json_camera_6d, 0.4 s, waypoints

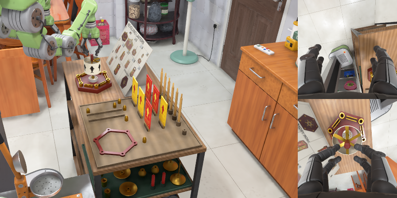R -312 -258 1864, -4 83 56, -99 2 -10, 34, tips 19 -25 147, 18 25 146, -18 25 147, -18 -25 147. L -605 -364 2043, -4 83 55, 99 -3 13, 126, tips 18 74 147, 18 -74 147, -18 -74 147, -18 74 147. Base. Camera 1028, 4 -83 -56
{"right": {"position": [-0.312, -0.258, 1.864], "rotation": [0.093, 0.558, -0.824, -0.995, 0.019, -0.099], "gripper": 0.034, "thumb": [0.019, -0.025, 0.147], "index": [0.018, 0.025, 0.146], "middle": [-0.018, 0.025, 0.147], "ring": [-0.018, -0.025, 0.147]}, "left": {"position": [-0.605, -0.364, 2.043], "rotation": [-0.124, -0.552, 0.824, 0.991, -0.034, 0.126], "gripper": 0.126, "thumb": [0.018, 0.074, 0.147], "index": [0.018, -0.074, 0.147], "middle": [-0.018, -0.074, 0.147], "ring": [-0.018, 0.074, 0.147]}, "base": [0.000, 0.000, 0.000]}

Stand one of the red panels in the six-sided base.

{"right": {"position": [-0.273, -0.259, 1.798], "rotation": [0.157, 0.538, -0.828, -0.987, 0.059, -0.148], "gripper": 0.035, "thumb": [0.019, -0.025, 0.147], "index": [0.018, 0.025, 0.146], "middle": [-0.018, 0.024, 0.147], "ring": [-0.018, -0.025, 0.147]}, "left": {"position": [-0.605, -0.364, 2.043], "rotation": [-0.124, -0.553, 0.824, 0.991, -0.034, 0.127], "gripper": 0.126, "thumb": [0.018, 0.074, 0.147], "index": [0.018, -0.074, 0.147], "middle": [-0.018, -0.074, 0.147], "ring": [-0.018, 0.074, 0.147]}, "base": [0.000, 0.000, 0.000]}
